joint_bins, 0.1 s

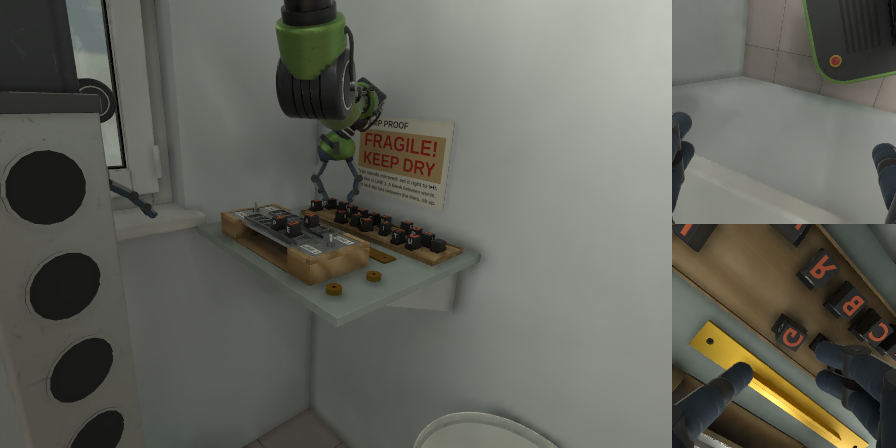R joints -8 18 76 35 -104 80, 538 -110 82, -2 -8 -100, 40 -91 7, 45, tips 0 -32 146, 12 31 147, -12 31 147. L joints -22 -49 126 0 -97 2, 154 193 52, 32 -11 -94, -88 32 -34, 126, tips 0 75 145, 12 -74 147, -12 -74 147. Torso joints 791. Base. Camera -312 -472 309, 87 37 -31, 41 -91 4

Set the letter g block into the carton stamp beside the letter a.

126 126 132 119 120 99 92 128 128 128 128 128 128 128 128 128 128 128 128 128 128 128 255 128 128 128 128 128 128 128 128 128 128 128 128 128
